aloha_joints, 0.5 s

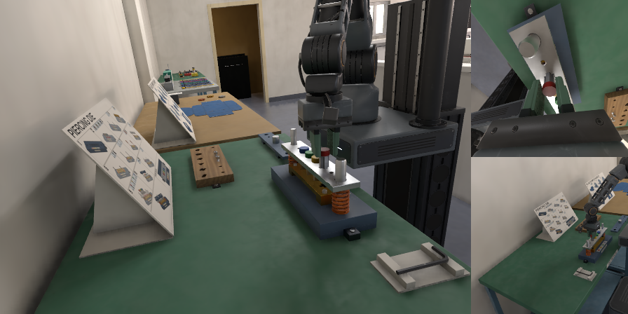R joints -50 20 116 0 44 151, 316 308 147, 0 -1 -100, 99 -17 0, 23. Torso joints 569. Base. Camera 592 870 371, -14 -93 -34, -98 19 -11
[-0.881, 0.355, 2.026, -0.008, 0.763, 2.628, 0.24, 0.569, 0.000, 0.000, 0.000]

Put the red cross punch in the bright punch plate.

[-0.881, 0.380, 2.032, -0.007, 0.731, 2.628, 0.00, 0.569, 0.000, 0.000, 0.000]
